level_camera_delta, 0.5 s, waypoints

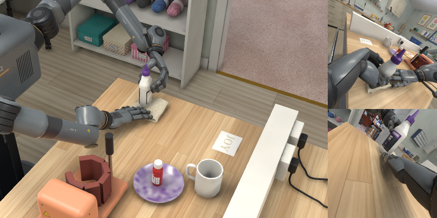R -86 1157 1181, 22 96 17, 75 -28 59, 28, tips 57 103 74, 33 143 96, 6 153 101, -22 144 97. L -11 1031 1303, -53 42 -73, -82 -4 57, 37, tips 17 -22 123, 26 -76 125, 6 -74 125, -15 -70 121. Camera 1982, 3 66 75, 100 -5 0

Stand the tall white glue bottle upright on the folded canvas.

R499503499499500502497i500499501m499495506r500499500 L500505500500500500485t502483496i499509499m500509497r500503499
